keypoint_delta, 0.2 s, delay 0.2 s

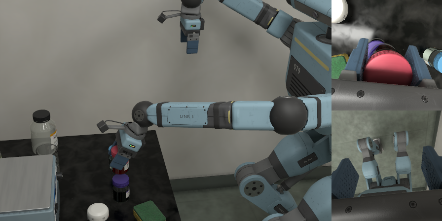R 102 643 1555, 0 100 0, -17 0 99, 94. L -123 848 1140, -49 87 -9, -18 0 98, 51. Camera 995, 2 51 86, 100 -3 0

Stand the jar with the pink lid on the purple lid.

R500500500 L502506490501500490498500510
